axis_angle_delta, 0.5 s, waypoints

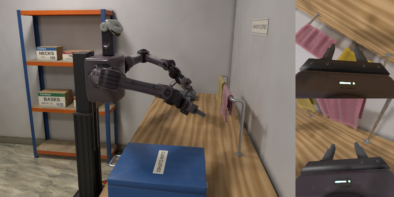R 615 -156 210, 67 53 -53, 62 -78 0, 60. L 579 227 219, 70 -34 -63, 0 88 -48, 60. Base. Camera 599 -1599 674, -18 95 -26, 98 18 0

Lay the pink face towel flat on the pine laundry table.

right position: 2.6 -2.3 0.0; rotation: 0.62 -0.70 0.35 6.7
left position: 5.0 -2.8 -0.6; rotation: 0.36 -0.64 -0.68 32.8
base: 0.0 0.0 0.0
